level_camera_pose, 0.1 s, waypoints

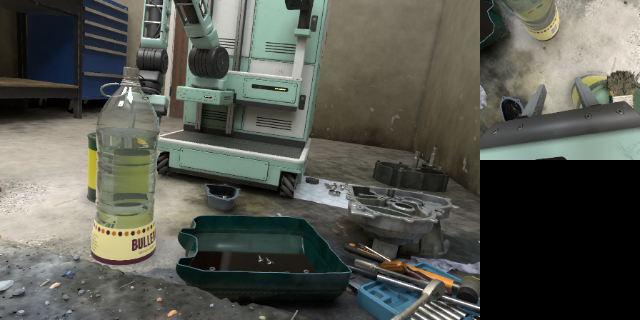R -256 175 937, 0 95 -32, -100 0 -1, 56. Camera 390, 2 22 98, 99 -11 0
R436544484500595468400500499056

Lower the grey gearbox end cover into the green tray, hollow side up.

R458554484501597474400500494056
